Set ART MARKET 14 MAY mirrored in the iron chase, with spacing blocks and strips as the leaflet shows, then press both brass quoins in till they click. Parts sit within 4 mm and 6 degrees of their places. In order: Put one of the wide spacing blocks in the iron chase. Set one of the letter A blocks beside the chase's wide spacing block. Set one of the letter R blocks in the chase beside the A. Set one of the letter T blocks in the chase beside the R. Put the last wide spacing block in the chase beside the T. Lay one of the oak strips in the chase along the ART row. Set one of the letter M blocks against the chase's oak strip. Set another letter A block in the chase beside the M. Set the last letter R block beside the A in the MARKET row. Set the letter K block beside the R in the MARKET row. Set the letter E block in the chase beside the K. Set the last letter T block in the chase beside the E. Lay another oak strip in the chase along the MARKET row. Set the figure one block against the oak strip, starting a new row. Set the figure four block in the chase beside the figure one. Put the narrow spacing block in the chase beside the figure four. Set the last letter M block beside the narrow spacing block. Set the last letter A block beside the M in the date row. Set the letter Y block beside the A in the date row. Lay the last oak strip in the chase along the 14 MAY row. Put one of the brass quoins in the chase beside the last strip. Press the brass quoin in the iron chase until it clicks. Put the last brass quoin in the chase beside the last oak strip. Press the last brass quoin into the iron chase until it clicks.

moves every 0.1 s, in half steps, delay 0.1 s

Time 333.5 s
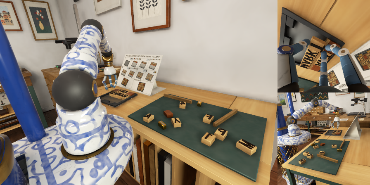C522 R446576486501600499565500576035t500450646i512507648m489507648e451487409

hold
hold
hold
hold
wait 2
R504510497504500497500
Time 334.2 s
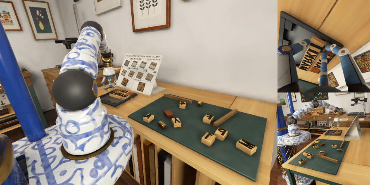C522 R445577487500600500565500576035t500450646i512507648m489507648e450489410

R506520497506500497500
R505518496505500498500
R503514499
R503508499
R504504497501498498500
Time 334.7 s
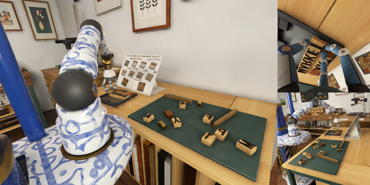C522 R446581487502600503565496576035t500450646i512507648m489507648e450487409

R500504496507500492500
R496504495513500489500
R494504494516500488500
R497502494516500488500
R498502499509500491500
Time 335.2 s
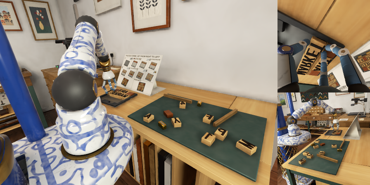C522 R446582486509599511564486576035t500450646i512507648m489507648e446483407

R501502503
R503502504
R502500501
hold
hold
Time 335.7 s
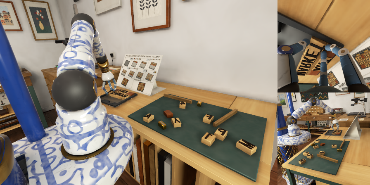C522 R446583486512598515563480575035t500449646i512506648m489506648e444482406

Rt500494500i499500500m501500500
Ri499500500m500500501
Rt500494500i500499500m499500500
R500500500t500495500i501500500
Rt500497500i502501500m498501500
Rt500499500
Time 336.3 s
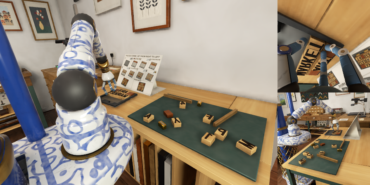C522 R446583486513598515563480575040t500442646i512506648m488506648e444482406

Ri501502500
Rt500501500i501502500m498501500
Ri502501500m498502500
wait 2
Ri500500499m500500499
R500498500t500505500i504503498m497502498
R500490500t500511500i504503499
R501480498t500513500
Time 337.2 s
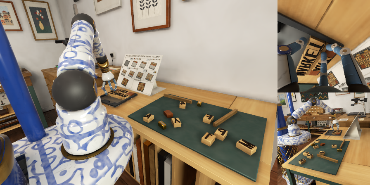C522 R446583486513598515563480575045t500443646i515508647m485509647e444482406

R504474497t500512500
R509474496t500512500
R520476493t500512500
R533476486499500502500t500512500
R558480475496502503500t500512500
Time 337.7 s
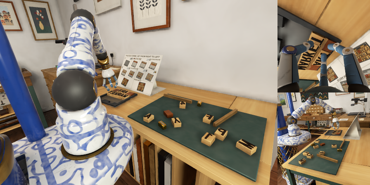C522 R448576485512598516563480575037t500463647i518511647m482511646e445478403

R580484467496502503500t500512500
R598488461496502503500t500501499i497498499m503498499
R607490457495504504500t500502498i493496497m507496497
R609492453495504504500t500504500i501500500m499500500
R609494453495502504500t500504500i498499499m501499500
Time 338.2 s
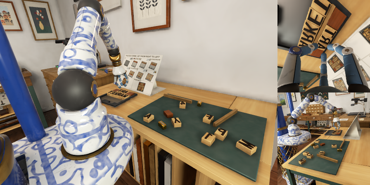C522 R471572476510599513565484574025t500474646i516509646m485509645e458471397

R608496455494502503500t500505499i496498498m503498499
R609498458494504503500t500500501i502501501m497502501
R610498454t500500501i501501500m499501500
R610500454496502503500i505503502m496503502
R608502455495504504500
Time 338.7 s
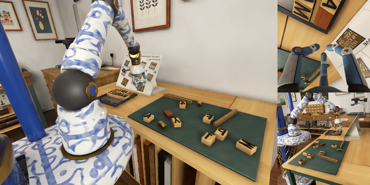C522 R501571463506599508567490573022t500479646i515509645m484509646e473468391

R610504456494504503500m498501501
R608504455495502502500e547518494
R609506453496502503500
R609510453495504504500
R607512457496504503500
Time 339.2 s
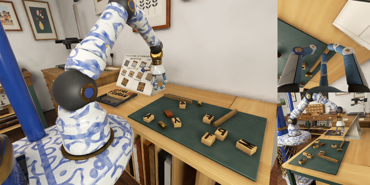C522 R531573450503600504570496572026t500479646i518511646m482511647e488472388

R592514462496502503500
R579516466
R557518477498502499500
R533516486498502499500
R513510493
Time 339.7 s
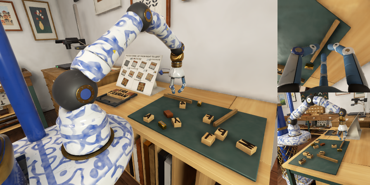C522 R554577440500600500571500570026t500479646i518511646m482511647e502482387

R504502497
hold
hold
hold
R501512498
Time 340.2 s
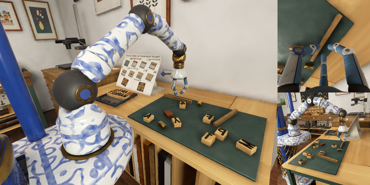C522 R556578439500600500572500570026t500479646i518511646m482511647e503483387

R499524497
R499528497
R500528500
R500522500
R500514500
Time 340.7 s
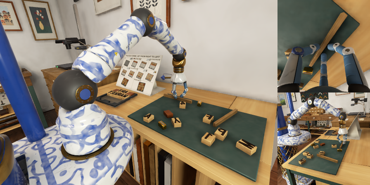C522 R556585438500600500572500570026t500479646i518511646m482511647e504485388

hold
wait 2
Rt500503500i498499500m502499500
hold
hold
Rt500503500i498499500m502499500
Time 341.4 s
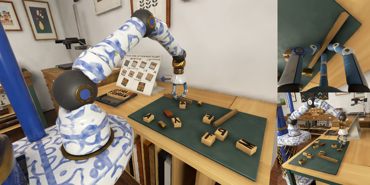C522 R556586438500600500572500570023t500481646i517510646m483510647e504486388

Rt500503500
Rt500503500
Rt500503500
Rt500503500m501499500
Ri499498500m501498499
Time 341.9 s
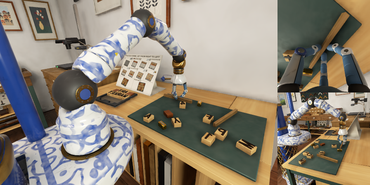C522 R556586438500600500572500570019t500484647i515509647m485510647e504486388

Rt500503500m501497499
Ri499497500
Rm501496499
R500498500t500503500i499497499
R500484500
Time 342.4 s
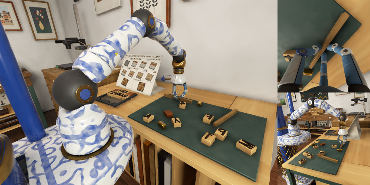C522 R556586438500600500572500570018t500484648i515509647m485509647e504486388

R500470500
R496460500
R490456501
R479464504
R464472507
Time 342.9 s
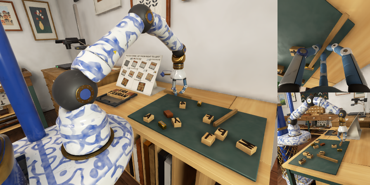C522 R555578439500600500572500570018t500484649i515508647m485508647e502482387

R438480513499498502500
R415484517501496503500
R396486522
R386488523501498503500
R382490523501496503500
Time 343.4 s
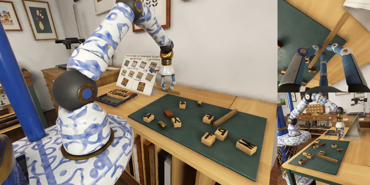C522 R536572443500600501570500571018t500484649i515508647m485508647e491472386

R382494523
R384496522499498502500
R384498522500496504500
R382498523501496503500
R382500523501496503500
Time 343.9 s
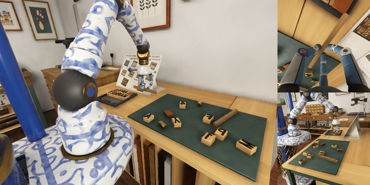C522 R503571449498600502568500573018t500484649i515508647m485508647e476464386

R382504523
R382506523501498503500
R384508522501496503500
R384510522501496503500
R397514520
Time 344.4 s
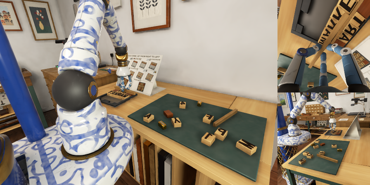C522 R470572456497600502566500575018t500484649i515508647m485508647e463463388

R415516517502498501500
R440516512
R464516507501498503500
R485510503
hold
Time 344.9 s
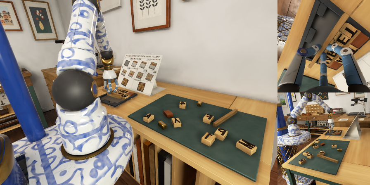C522 R450577460496600503564500577018t500484649i515508647m485508647e455466393

hold
hold
hold
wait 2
R500514500500496504500
R501528498498494508500
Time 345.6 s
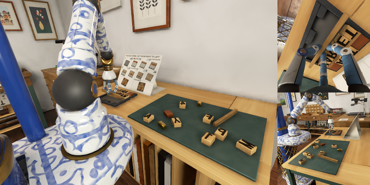C522 R449577460495600503564501577018t500484649i515508647m485508647e455466393

R501532498498496508500
R501526498
R505514496
R508506493
R505504496497500496500
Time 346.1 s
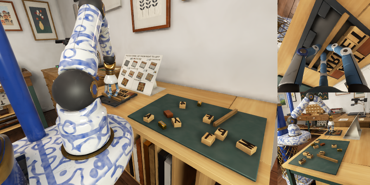C522 R450584460491600502562504579018t500484649i515508647m485508647e458470396

R500506500495500493500
R497510501493500492500
R497510501493502492500
hold
hold
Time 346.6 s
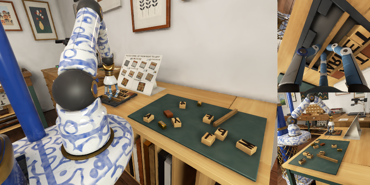C522 R450586460497600497563504578017t500484649i515508647m485508646e455472398

hold
Rt500498500i502501500m498501500
hold
Rt500498500
Rt500498500i502501500m498501500
